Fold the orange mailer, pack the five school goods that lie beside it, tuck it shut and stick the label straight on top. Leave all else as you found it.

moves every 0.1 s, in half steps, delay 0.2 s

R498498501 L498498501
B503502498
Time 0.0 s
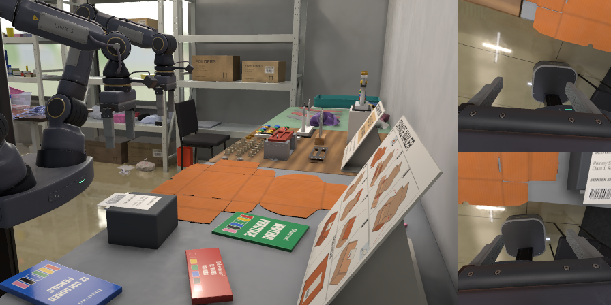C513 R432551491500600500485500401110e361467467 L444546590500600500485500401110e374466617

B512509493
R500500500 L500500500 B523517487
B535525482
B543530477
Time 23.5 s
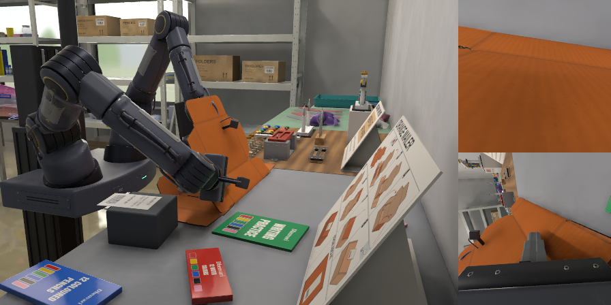C513 R498578498528538588489592463000e421506449 L500590536539591486468499405110e452474585

R529484491520498497500
R546480487529498493500
R558484485533500490500
R562494488530500489500
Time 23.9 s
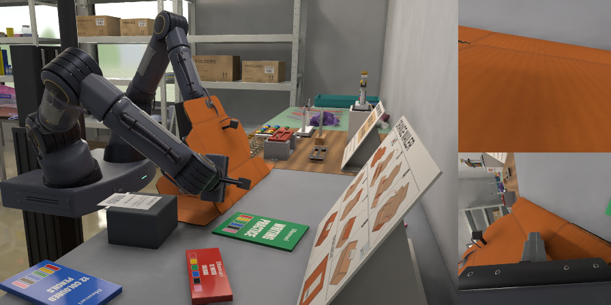C513 R500577497529533590490594468000e422509448 L500590536539591487468500405110e451474584

R562502489526500490500
R564502489519500493500
R562502483
R565504484500500500500
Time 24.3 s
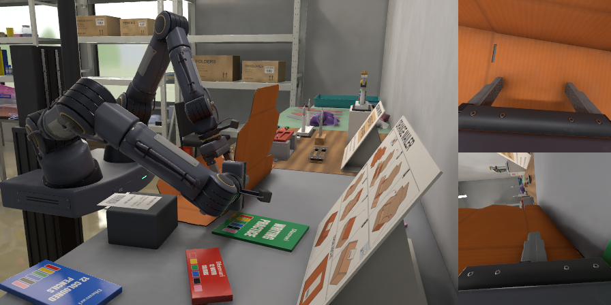C513 R512574493530513595496599488000e430524447 L500590536539591487468500405110e452474585

R561506486496500501500
R538506494
R515504501496502501500
hold
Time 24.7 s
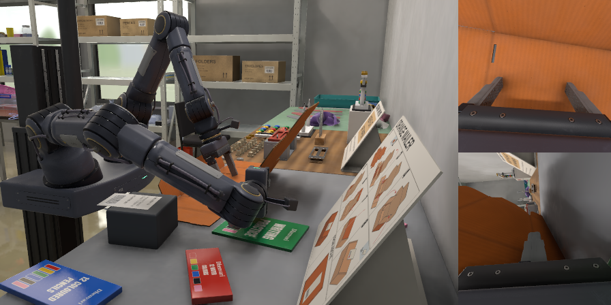C513 R525575489529510595497599490000e440536453 L500590536539591487469500405110e452474584

hold
hold
R486504480483500506500
R471508456469500509500
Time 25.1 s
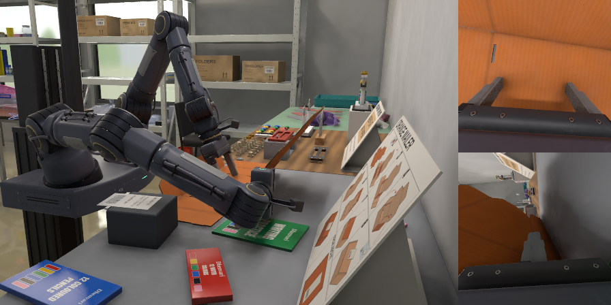C513 R527576488530511595497599490000e441538454 L500590536539591487470500405110e451474584

R463508441464500511500
R464510443464498511500
R465510451466496511500
R466514459465492509500
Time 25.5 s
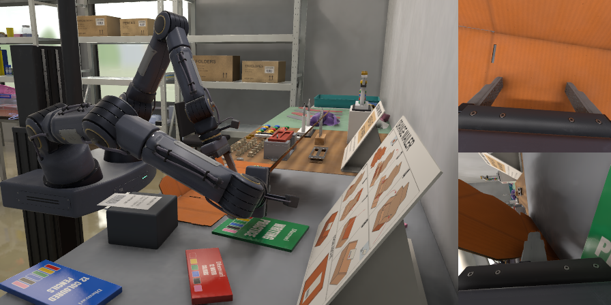C513 R522577480529528591492596473000e438530452 L500590536539591487470500405110e451474584

R471518479471482507500
R473522495476472505500
R477526507480470503500
R476522509480472503500
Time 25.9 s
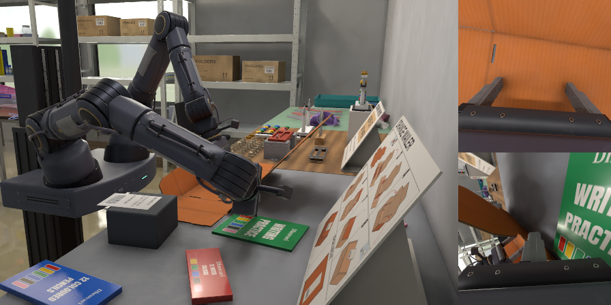C513 R515580472521551584488586451000e436522453 L500590536539591487470500405110e451474584

R461512517486488503500
R445500523492504501500
R436486528494512500500
R436482539492512501500
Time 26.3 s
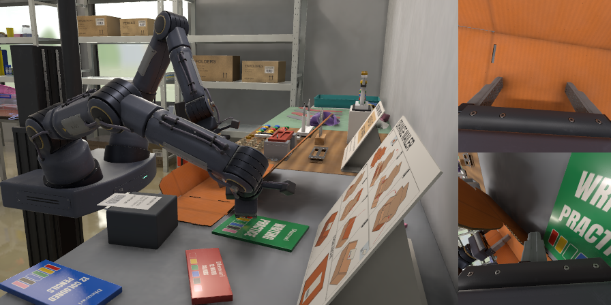C513 R510585474505562579496579438000e439520456 L500590536539591487470500405110e451474584

R446480556494514502500
R463474567501514502500
R486476571506514500500
R507482570508512499500e494476517
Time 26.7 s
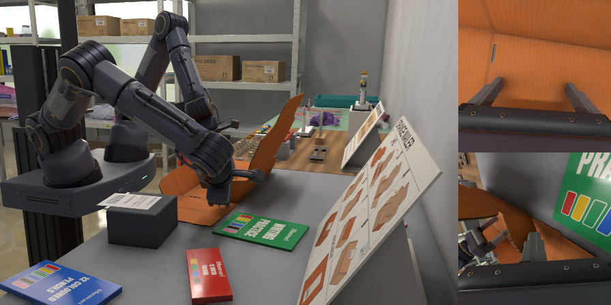C513 R497582482513565575490576435000e426502455 L500590536539591487470500405110e451474584

R524492564506508500500e513492518
R533500558
R537508546
R536514533
